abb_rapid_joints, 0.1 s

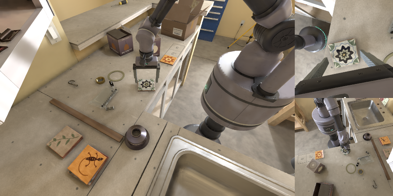R joints -18 49 99 -10 37 69, 489 144 963, 0 0 -100, 88 48 0, 110. Torso joints 272. Camera 218 650 1472, 30 -58 -76, -88 -47 0
MoveAbsJ [-17.5,48.8,99.0,-9.8,37.5,69.1], vmax, fine, tool0;
g_MoveTo 110.0;
Set_torso [272.2];

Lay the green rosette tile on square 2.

MoveAbsJ [-17.5,49.0,99.0,-9.6,37.2,69.1], vmax, fine, tool0;
